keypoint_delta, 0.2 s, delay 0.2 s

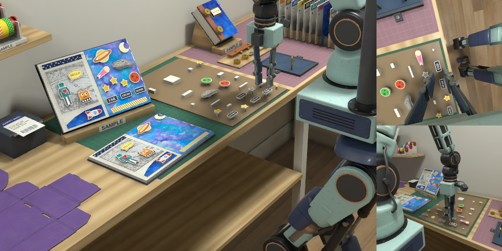R 201 845 1782, 0 100 -1, 78 -1 -63, 28. Base. Camera 917, -2 49 87, 100 4 0

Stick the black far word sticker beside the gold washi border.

R511511513501501501501501501 B500500500
